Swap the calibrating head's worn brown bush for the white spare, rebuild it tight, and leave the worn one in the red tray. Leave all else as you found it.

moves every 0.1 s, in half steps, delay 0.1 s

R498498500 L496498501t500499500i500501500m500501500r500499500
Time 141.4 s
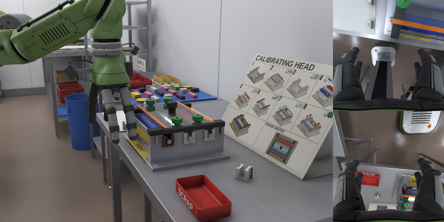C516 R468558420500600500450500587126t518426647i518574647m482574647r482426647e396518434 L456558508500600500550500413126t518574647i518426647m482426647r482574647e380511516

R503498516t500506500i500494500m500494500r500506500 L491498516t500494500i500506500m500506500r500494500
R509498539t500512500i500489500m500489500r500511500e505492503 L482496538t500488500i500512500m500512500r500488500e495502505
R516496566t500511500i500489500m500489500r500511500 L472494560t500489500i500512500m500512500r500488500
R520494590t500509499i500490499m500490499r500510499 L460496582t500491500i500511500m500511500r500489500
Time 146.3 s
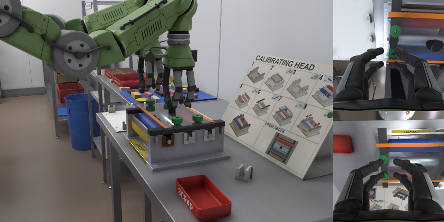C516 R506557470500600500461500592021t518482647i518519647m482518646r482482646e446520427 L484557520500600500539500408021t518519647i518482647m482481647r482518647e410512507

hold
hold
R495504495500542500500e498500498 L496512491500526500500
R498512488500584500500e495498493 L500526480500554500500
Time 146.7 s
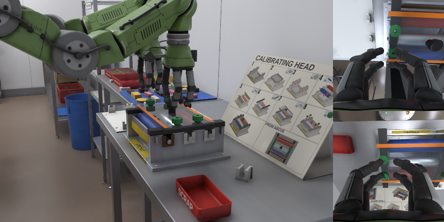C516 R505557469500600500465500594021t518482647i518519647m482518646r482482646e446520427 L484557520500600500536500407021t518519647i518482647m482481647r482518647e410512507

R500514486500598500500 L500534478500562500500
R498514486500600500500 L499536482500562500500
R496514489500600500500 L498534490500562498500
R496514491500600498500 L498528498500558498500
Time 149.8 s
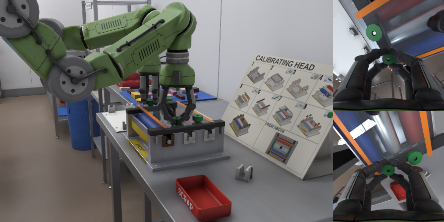C516 R505568465500600500600500504002t519492646i518509646m482508645r482490646e444533425 L484568516499600499503499400000t518508645i518492645m482492645r482508645e408515506

R498500498500388500500i500494498m500496499r500505498 L498496498500386500500t500494498i500511495m500510496
R497498496500388500500t500503499i500493497r500505498 L498496498502386500500r500491496
R498498498500388500500t499502500i500495498m500497499r500504499 L498496498502388500500
R498498498500388500500t499500500i500496499m500499500r500502500 L498498498500388500500t500495498i500509496m500508496r500492496
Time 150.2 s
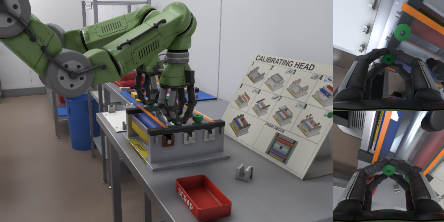C516 R505568465500600500562500578000t519493645i518509646m482508645r482492645e444530424 L484568516500600500578500437000t519508645i518492645m482493645r482508645e409519506

R496498499500386500500i500498499m500500499r500501500 L498498498500388500500t500496498i500508497m500507497r500493497
R498500498500386500500t500499500m500501500r500500499 L498496498500388502500t500497498i500506497m500505497r500495497
R498500498500388500500i500499499r500499500 L498498498500386502500t499497499m500505498r500495498
R496498499500388500500i500499500m500501501 L498498498500386500500
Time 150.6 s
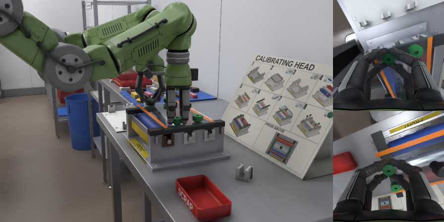C516 R505568465500600500481500598001t519492646i518509646m482509645r482491645e443527424 L484568516499600500598501518001t519509645i518492645m482492645r482508645e409522506

R496500499500388500500i500498499m500499500r500501500 L498496498500388500500t499494498i500509496m500508496r500491496
R498500498502388500500t500501500i500496499m500498500r500503499 L498498498500388500500m500509496
R497498496502388500500r500502499 L498498498502388502500i500508496m500508496
R497498496500386498500i500497499m500499500 L498496498500388502500t500495498i500507497m500507497r500493497
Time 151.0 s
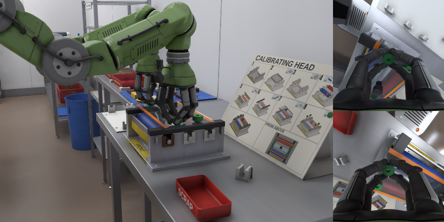C516 R505568465500600501414499550001t519492646i518509646m482508645r482491646e443524423 L484568516500600500551500586000t518509645i518492645m482492645r482508645e410526506

R498500498500386498500t499500500i500498500m500501500r500501500 L498498498500386500500t500496498i500506497m500506497
R497500496500388500500t499499500i500499500r500500501e500494500 L498498498500386500500r500494497e504504501
R497498496500388500500 L498496498500388500500i500506498m500505498r500495498
R498500498500388500500m500502501e500496500 L498498498500388500500i500506497m500506497r500494497e502498500
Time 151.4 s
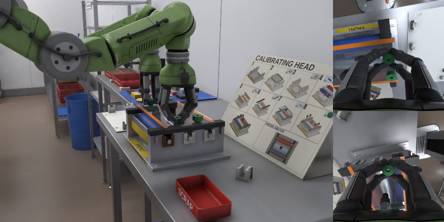C516 R505568465500600500406500467001t519491646i518509646m482508645r482490646e442521423 L484568516500600500467500595001t519509645i518492645m482492645r482508645e411528506

R498500498502388500500i500500499 L498498498500388500500t500495498i500508497m500508497r500493497
R498500498502386500500r500499500 L498498498500386500500
R498500498500386498500 L498498498500386500500i500508496m500508496r500492496
R498498498500388498500t500499500 L498496498500388500500r500492497
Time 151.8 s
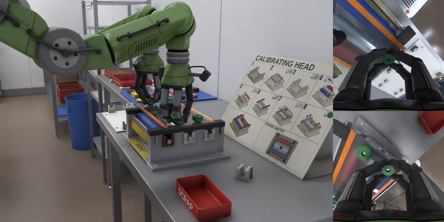C516 R505568465500600500464500407002t519491646i518509646m482508646r482490646e442519423 L484568516500600500407500537000t519509645i518492646m482492645r482508645e412529506

R498498498500388500500i500499500r500500499 L498496498500388500500i500507497m500507497r500493497
R498500498502386500500t500501500i500498500m500500499r500502499 L498498498500388500500
R498500498502386500500t500503500i500495499m500497499r500504499 L498496498500388500500
R498498498500388500500t500504499i500493498m500495498r500506498 L498496498500388502500
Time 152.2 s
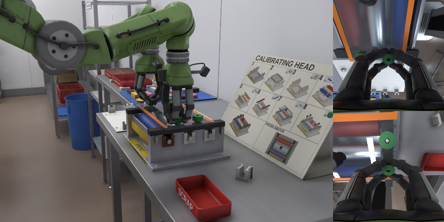C516 R505568465500600501547500412001t519491646i518509646m482508645r482490646e441515422 L484568516500600500411500454000t519508645i518492646m482492645r482508645e413532507

R498498498500414500500t499502499i500495498m500497499r500505498e498462498 L498498498500412500500t500498499i500504498m500504498r500497498
R496500499500458500500t499497499i500501499m500503500r500499499 L498498498502458500500t500501500i500501500m500501500r500499500
R496498499500514500500t499491501i500508501m500509502r500493501 L498498498500514500500i500499500m500499500r500501500
R498498498500572500500t499490501i500509500m500510501r500490501 L498498498500570500500t500502500i500498500m500498500r500502500
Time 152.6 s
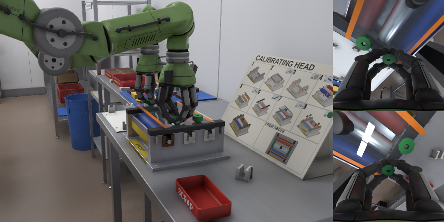C516 R505568465500600500583500444002t519491645i518509646m482509645r482491645e441509422 L484568516499600500443500418002t519509645i518491646m482491645r482509645e413533507

R498498498500606500500t500491501i500510501m500510501r500490501 L498498498500604500500t500502500r500502500
R497498496500614500500t500496501i500507501m500506501r500495501 L497498496500614500500t500503500i500498499m500497500r500502499
R498500498500612500500t500499500i500502500m500502500 L498498498500612500500t500506501i500494500m500492501r500505500
R500500500500612498500 L500498498498612500500t500506501i500493500m500490501r500506501
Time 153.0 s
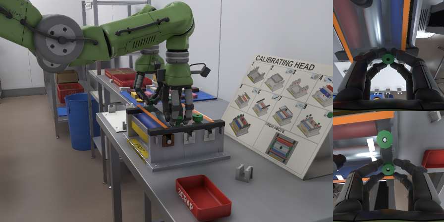C516 R505567465500600500521500402022t518481647i518519647m482519647r482481647e441512422 L484567516499600500402499480008t519512645i518488646m482490645r482512645e412531506

R500498500500614500500t500501500i500499500m500499500r500501500 L500500498498612500500m500490502
R498498498500614500500 L498500500500612498500i500498500m500496501
R498498498500612500500 L498498500500614498500m500500501
R498500500500612500500 L498498498500614500500m500502500
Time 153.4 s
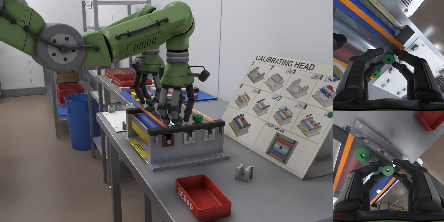C516 R505568465500600501439501421020t518482647i518518647m482518646r482482647e441517422 L484567516500600500421500561019t519517646i518482646m482480647r482517646e411528506

R498498500500612500500 L498498498500612500500t500501500
R498498500500612500500 L498500500500612500500
R498498500500612502500 L498500500500612500500
R498500498500612502500 L498498500500612498500
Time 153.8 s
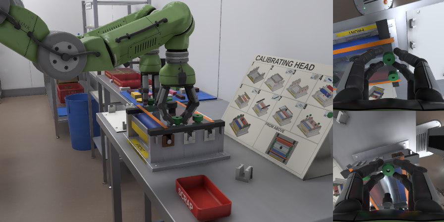C516 R505567465500600501400500494020t518482647i518518647m482518647r482482647e441521423 L484567516499600500495500600020t519518646i518482646m482482647r482517646e411525506

R498500498500612500500 L498498498500612498500
R498498500498612500500 L498498498500612500500
R498498500500612502500 L498498498500612500500
R500498500500614500500 L498500500500612500500
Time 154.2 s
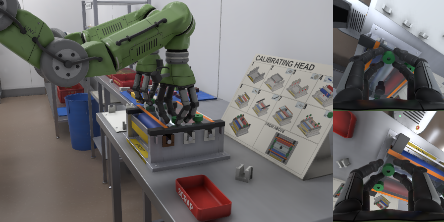C516 R505567465500600500430500572020t518482647i518518647m482518647r482482647e442524423 L484567516500600500572500569020t519518646i518482646m482482647r482517646e410522506

R500500498500612500500 L498500500500612500500
R498500500500612500500 L498498498500614500500
R498498500500612500500 L498498498500612498500
R498498498500612500500 L498498500498612498500
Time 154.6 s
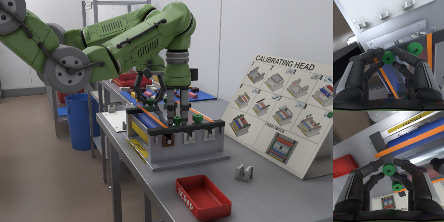C516 R505568465500600500509500600020t518482647i518518647m482518647r482482647e443528424 L484567516499600500600501490020t519518646i518482646m482482647r482517646e409518506

R498500498500614500500 L498498500500612500500
R498500498500614500500 L498498498500612500500
R498498500500612500500 L498500500500614500500
R498498500500612500500 L498500500500612498500
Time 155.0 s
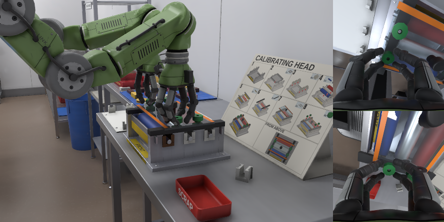C516 R505568465500600500582500558020t518482647i518518647m482518647r482482647e444531425 L484567516499600500558500418020t519518646i518482646m482482647r482517646e409515506

R498498500500612500500t500505500i500495500m500495500r500506500 L496500499498612500500t500496500i500504500m500505500r500496500
R498498498500612500500 L498498498500612500500
R498498498502586500500t500505500i500495500m500495500r500506500 L498498500500586498500t500496500m500505500r500496500e500476500
R498500498502540500500t500501499i500498499m500498499r500502499 L498498500500542500500t500496500i500504500m500505500r500496500
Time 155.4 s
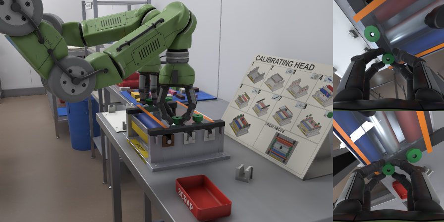C516 R505568465500600500598500478012t518486647i518514647m482514647r482487647e445533425 L484567516500600500478500402014t519515646i518485646m482486647r482514646e408511506

Rt500506498i500493497m500493497r500508497 L498498498t500496500i500504500
Rt500510496i500487495m500487495r500513494 Lt500499500i500501500m500502499
Rt500507498i500491497m500492497r500508497 Lt500496499i500506498m500508497r500493498
Rt500504499m500497500r500504499 Lt500493497i500511495m500513494r500488495
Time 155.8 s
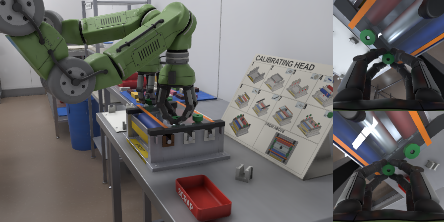C516 R505568465500600500595500469004t518490646i518511645m482507644r482493644e445533425 L484567516499600500468500405007t519511646i518488646m482489647r482511646e408509506

R498496498500492500500t500505498i500491496m500495498r500505498 L498498498500492500500t500497498i500505498m500507497r500495497
R498498500500452500500i500490496r500507497 L498498498500452500500t499497498i500504498m500507497r500496498
R498498500500410500500t500506497m500493497r500508497 L500496498500410500500t499495499i500506498m500508497r500494498
R498498498500392500500t500506498 L498496498500390500500t500493498i500509497m500511496r500491497
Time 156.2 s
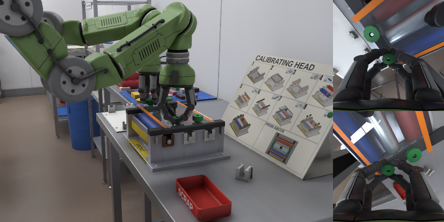C516 R505568465500600500600500493003t519491646i518510645m482507644r482493645e445533425 L484568516499600500493500400002t519510645i518491645m482491646r482507645e408510506

R498498498500388500500t500507497i500488495m500492497r500509496 L498496498502388500500t500492497i500510496m500513495r500490496
R496498499500386500500t499508497i500487495m500491496r500510495 L498498498502388500500i500510496m500512495
R496498499500388500500t499507497i500488495r500509496 L498498498500386500500t499496498i500507497m500508496r500493497
R496498499502388500500t499505498i500489496m500493497r500508497 L498496498500386500500t499498500i500504499m500505498r500496499
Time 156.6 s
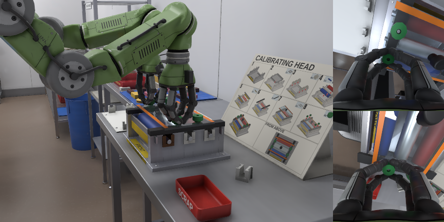C516 R505568465500600500570500571001t519493645i518510645m482506644r482494645e444530425 L484568516499600500570500429000t519507645i518493645m482493645r482506645e408514506

R498498498502388500500t500504499i500491497m500495498r500506498 L498498498502388500500t499499500i500502500m500503499r500498500
R498498498500388500500t500502499i500494498m500497499r500504498 L498498498502388500500t499500500i500501500m500502499r500499500
R496498499500388498500t500501500i500496499m500499500r500502499 L498498498500388500500i500501500m500501500r500500499
R496498499500386498500t499500500i500496499m500499500r500501500 L498498498500388500500t500501500i500500501r500501500
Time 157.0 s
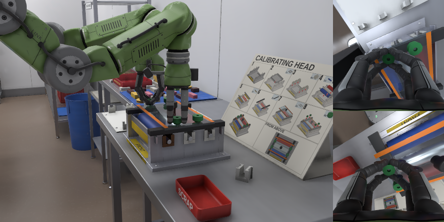C516 R505568465500600500492500600000t519493645i518510646m482507645r482493645e443528424 L484567516500600500600500507000t519508646i518493645m482492646r482507646e409518506

R496498499500386500500t499499500i500497499m500500501r500501500 L498498498500388500500i500499500m500501500
R496498499500388500500i500498499m500501500r500501500 L498498498500386502500m500500499r500501501
R496498499500388500500t500499500m500501501r500500501 L498498498500386502500
R497500496500388500500i500499500m500502501 L498498498502388500500m500499500r500501500
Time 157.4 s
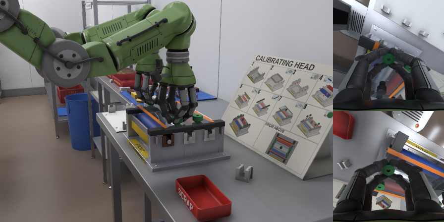C516 R505567465500600500419500559002t519491646i518510646m482507645r482492646e443525424 L484567516499600499559501581001t519509646i518492645m482492646r482507646e410521506

R497498496500388500500 L498498498502388500500
R497498496500388498500 L498498498500388500500i500498501
R497500496500388498500r500499500 L498498498500388500500
R497500496500388500500 L498498498500388500500r500502501
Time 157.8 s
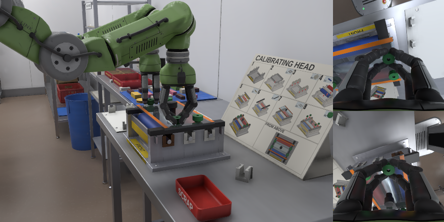C516 R505567465500600500403500477003t519491646i518510647m482507646r482492647e442521423 L484567516500600500478500598001t519509646i518492645m482491646r482507645e410525506

R497500496500386500500m500502501 L498498498500388502500
R498500498500386500500 L498498498500386502500t500501500
R498500498500388498500i500499500 L498498498500386500500e504506501
R498500498500388498500 L498498498500388500500
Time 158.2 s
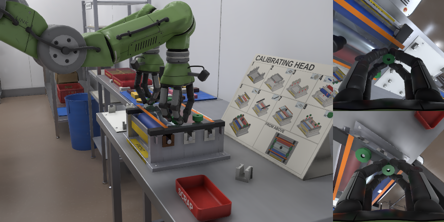C516 R505567465500600500454500411003t519491646i518510646m482507646r482491646e442517423 L484567516499600500411499546001t519509646i518492646m482491646r482508646e412528506

R498500498500388500500 L498498498500388500500
R498500498500388500500 L498498498500388500500
R498500498502388500500t499499500 L498498498500388500500t499500500i500499500r500501500
R498500498502388500500e498468498 L498498498502388500500t499499500i500500499m500501500
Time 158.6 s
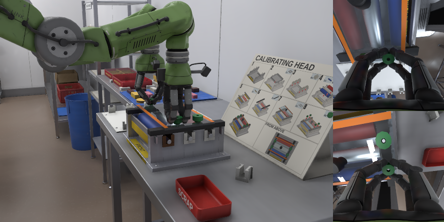C516 R505567465500600500537500407003t519491646i518510647m482507646r482491646e441514423 L484567516499600499407499464002t519510646i518492646m482491646r482508646e412530507

R498500498500394500500 L498498498502394500500i500500499
R498500498500434500500t500498501i500501500m500504501r500498500 L500498498500434500500t500502500i500498500m500498500r500503500
R498500498500484500500t500494501i500505500m500508501r500494500 L500498498500486500500t500506501i500494501m500494500r500507501
R498500498500544500500t500492501i500507500m500510501r500492500 L498498498500544500500t500508501i500491502m500491501r500510502
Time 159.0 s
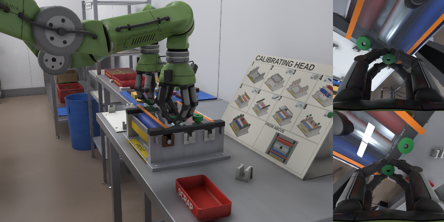C516 R505567465500600500583500445004t519490646i518511647m482508646r482490646e441508422 L484567516499600500444499417003t519510646i518491645m482491646r482508645e413532507

R498498498500592500500t500492500i500507500m500509500r500492500 L498498498500592500500t500508501i500491501m500491501r500510501
R500498498500610500500t500496500i500505500m500505500 L500498498500610500500t500504500m500494501
R498498498500612500500i500502500r500498500 L498500498500614500500m500498500r500502500
R498498500500614500500 L498500500498614500500i500499500
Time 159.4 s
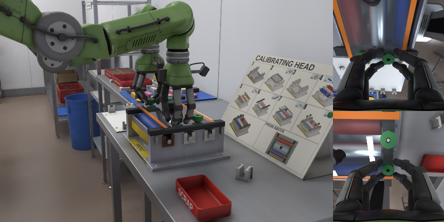C516 R505567465500600500531500405020t519482647i518518647m482518647r482482646e441511422 L484567516499600500405499469020t519518647i518482646m482482647r482518646e413531506

R498498500500614500500 L498498500498612500500
R498500500500612500500 L498498500500612498500
R498498500500612500500 L498500500500612498500
R498498498500612500500 L498500498500612500500
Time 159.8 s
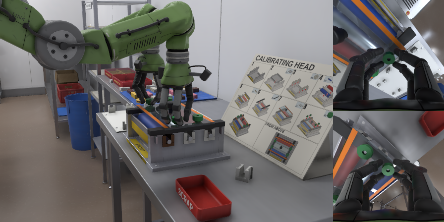C516 R505567465500600501448501415020t519482647i518518647m482518647r482482646e441515422 L484567516500600500415500553020t519518647i518482646m482482647r482518647e412528506

R498500498498612500500 L498498498500612500500
R498500500498612500500 L498498498500612500500
R498498500500612500500 L498498500500612500500
R498498500500612500500 L498498500500612500500
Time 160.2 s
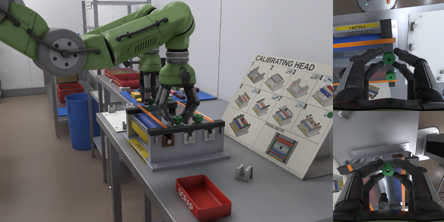C516 R505567465500600500401500483020t519482647i518518647m482518647r482482646e441519423 L484567516499600500484500599020t519518647i518482646m482482647r482518647e411525506

R500498500500614500500 L498498500500612498500
R498500500500612500500 L498500498498612500500
R498498498500612500500 L498500498500612500500
R498498498500612500500 L498498500500614498500
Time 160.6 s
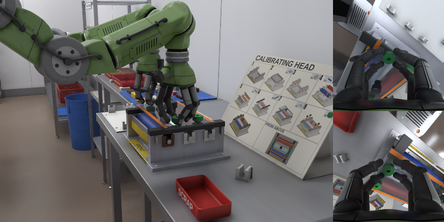C516 R505567465500600500423500564020t519482647i518518647m482518647r482482646e442523423 L484567516499600500564501577020t519518647i518482646m482482647r482518647e410522506

R498500498500612500500 L498498500500614498500
R498500500500612500500 L498500500500612500500
R498498500500612502500 L498498498500612500500
R500498500500612502500 L498498498500612500500
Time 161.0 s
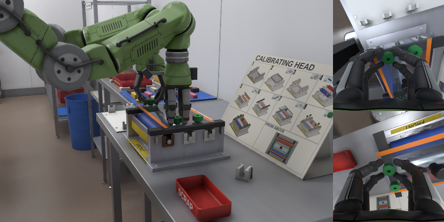C516 R505567465500600500498500600020t519482647i518518647m482518647r482482646e443526424 L484567516499600500600501501020t519518647i518482646m482482647r482518647e409519506

R500498498500614500500 L498498498500612500500
R498500498500612500500 L498500500500612498500
R498500498500612500500 L498498500498612498500
R498498500500612500500 L496498501500612500500
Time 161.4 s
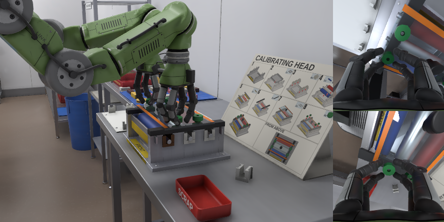C516 R505567465500600500575500566020t519482647i518518647m482518647r482482646e444529424 L484567516500600500566500425020t519518647i518482646m482482647r482518647e409515506

R498498500500612500500t500503500i500497500m500497500r500502500 L498498498500612500500t500497500i500502500m500503500r500497500
R498498498500612500500t500505500i500495500m500495500r500504500 L498500498500612500500t500495500i500504500m500505500r500495500
R498498498500604500500t500505500i500495500m500495500 L500498500500606498500t500495500i500504500m500505500r500495500e500468500
R498500500500564500500t500505500i500495500m500495500r500504500 L498498500498566500500t500495500i500504500m500505500r500495500
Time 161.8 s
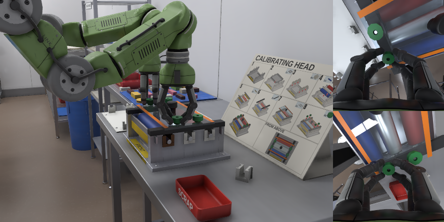C516 R505567465500600501599500487014t519485647i518515647m482515647r482484646e445532425 L484567516500600500487500401015t519515647i518484646m482485647r482515647e408512506

R498498500500522500500i500496500m500496500r500504500 Li500504500
R498498498t500502499i500497499m500497499r500503499 L498500498500502500500t500498499i500503499m500503499r500497499
Rt500506498i500491497m500492497r500508498 Lt500495498i500508497m500509497r500491497
Ri500490496m500491496r500508497 Lt500499500i500501500m500501500r500499500
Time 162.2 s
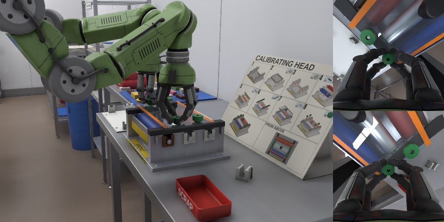C516 R505567465500600501595500469006t519489646i518511647m482511646r482488646e445533425 L484567516499600500468499405006t519510646i518488646m482489646r482511646e408508506

Ri500493497m500494497r500505498 Lt500497499i500505499m500506498r500494498
R498498498500474500500t500505498i500492497m500494498r500504498 L498498498500474500500t500494498i500509497m500510496r500490496
R498498498500428500500i500493497 L498498498500428500500t500495498i500508497m500509496r500491496
R498498498500398498500t499504499m500496499r500503499 L498498498502398500500t500497499i500505498m500507497r500495498
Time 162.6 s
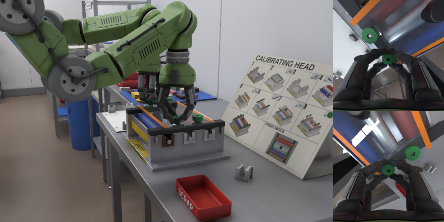C516 R505567465500600501599500484002t519491646i518509646m482508645r482492645e445533425 L484567516499600499483499401001t519508645i518491646m482491646r482508646e408509506

R496498499500388498500t499503499i500494498m500497499 L498498498502388500500t500499500i500502499m500505498r500497499
R496498499500388500500 L498498498500386500500m500504498r500498499
R498498498500388500500t500502499i500495498m500498499r500502499 L498498498500388500500t500499499i500501499m500503498
R498498498500388500500t500500499i500496498m500499499r500501500 L498498498502388500500t500500499i500500499m500502499r500499499
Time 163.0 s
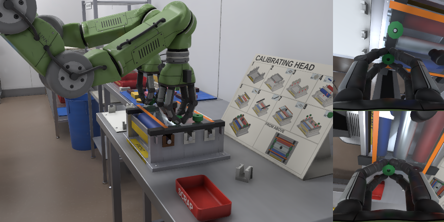C516 R505567465500600500578500563002t519492646i518510646m482508646r482492645e444530425 L484567516499600499563500422002t519509646i518491646m482490646r482508646e408512506

R498498498500388500500i500497499m500500499r500499501 L498498498502386500500i500499500m500502500r500500499
R496500499500386500500t499500500i500498499m500501500r500499500 L498498498500386500500t500498500i500502500m500504499r500498499
R496498499500386500500t499502500i500494498m500497499r500502499 L498498498500388500500t499495498i500507497m500509496r500493497
R498498498500388500500t500505498i500489495m500492497r500507496 L498498498500388500500t499491496i500513494m500514493r500487494
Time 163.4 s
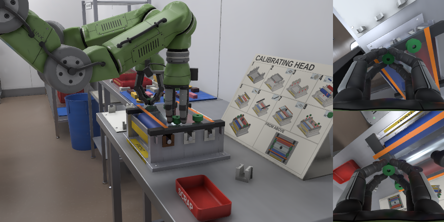C516 R505567465500600500503500600003t519491646i518510646m482509645r482491645e443528424 L484567516500600500600500497003t519509646i518490646m482490646r482509645e409516506

R498500498500388500500t500506497r500508496 L498498498500388500500t500493497i500510496m500512495r500489496
R497498496500388500500t500504498i500492497m500494498r500506498 L498496498500388502500t500495498i500507497m500509496r500492497
R497498496502388500500t500503499i500494498m500496499r500504499 L498496498500386502500i500505498m500508497r500493498
R497498496502388500500i500493497m500496498 L498498498502386500500t499496498i500504498m500507497r500494497
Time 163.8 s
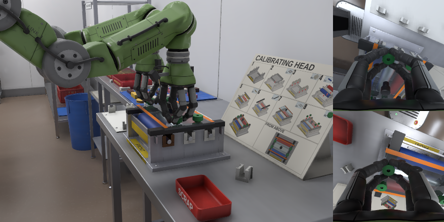C516 R505567465500600500426500567001t519492645i518509646m482507645r482491645e443525424 L484567516499600499568501574000t519508645i518492645m482492645r482507645e409520506

R495498497500388498500t499502499i500494497 L498498498502388500500t499497499i500503499m500506498r500495498
R497498496500388498500i500495498m500497499r500503499 L498498498500388500500i500502499m500505498r500497499
R497498496500386500500t499501500i500496499m500499500r500502499 L498496498500388500500t500498499m500504498
R497498496500386500500r500503499 L498498498500388502500i500501499r500498499
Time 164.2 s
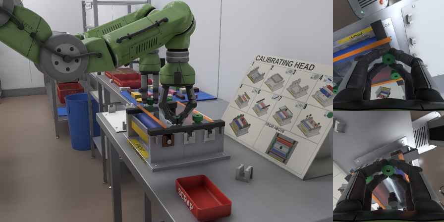C516 R505567465500600500401500488002t519491646i518509646m482507645r482491645e442521423 L484567516500600500488500599002t518509646i518491645m482491646r482508646e410524506

R498498498500388498500t500502499m500498499r500504498 L499498496500388500500t500498499i500501500m500503499r500498499
R498498498502388498500t500502499i500497499m500499500r500503499 L497498496500388500500
R498498498500388500500t500501499i500498499m500501500r500501499 L498498498500388500500t500496498i500503499m500505498r500495498
R500498498500388500500r500501500 L498498498500386500500m500506498
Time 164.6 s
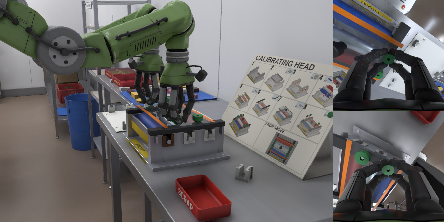C516 R505567465500600500444500417002t519491646i518509646m482508646r482490645e441518423 L484567516500600500417500556002t519509646i518491646m482491646r482509646e411527506

R498498498500388500500i500499499e500494500 L498498498500386500500e502500502
R498498498500388500500t500502499i500495498m500498499r500504498 L500498498500388500500
R498500498502386500500t500504499i500492497m500495498r500508497 L497498496500388500500i500504498
R498498498502386500500t499505498i500491496m500493497r500509496 L497498496500388500500
